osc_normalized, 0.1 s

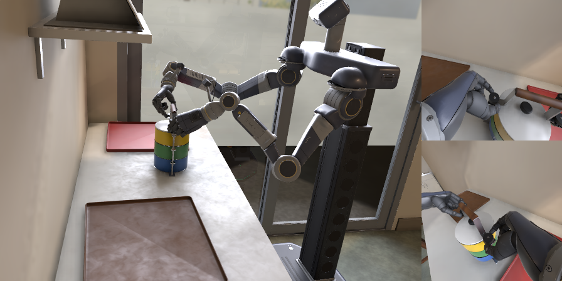R 615 -168 193, -31 63 -71, 90 44 -1, 15, tips 14 26 124, 15 68 125, 7 44 66, -10 41 59, -22 41 54. L 625 6 194, 31 -64 -71, -90 -44 0, 16, tips 15 -25 124, 15 -67 125, 7 -45 65, -10 -41 58, -22 -41 52. Base. Camera 888 1340 706, -27 -89 -37, -96 26 9

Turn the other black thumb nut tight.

[0.000, 0.001, 0.002, 0.002, -0.005, 0.021, 0.80, 0.000, 0.000, 0.000, 0.000, 0.000, 0.000, 0.000, 0.000, 0.000, 0.000, 0.000, 0.000, 0.000, 0.000, 0.000, -0.002, 0.001, 0.002, 0.000, -0.001, 0.023, 0.77, 0.000, 0.000, 0.000, 0.000, 0.000, 0.000, 0.000, 0.000, 0.000, 0.000, 0.000, 0.000, 0.000, 0.000, 0.000, 0.000, 0.000, 0.000]
